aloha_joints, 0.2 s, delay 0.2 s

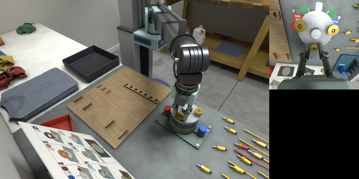R joints 47 99 196 196 0 -99 33, 619 -620 122, 0 0 -100, 99 16 0, 27. Torso joints 546. Camera 762 -977 581, -53 51 -68, 73 68 -6
[0.829, 1.727, 0.196, 0.196, 0.004, -1.729, 0.579, 0.28, 0.546]

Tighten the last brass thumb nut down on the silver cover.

[0.828, 1.727, 0.196, 0.196, -0.004, -1.727, 1.222, 0.44, 0.546]
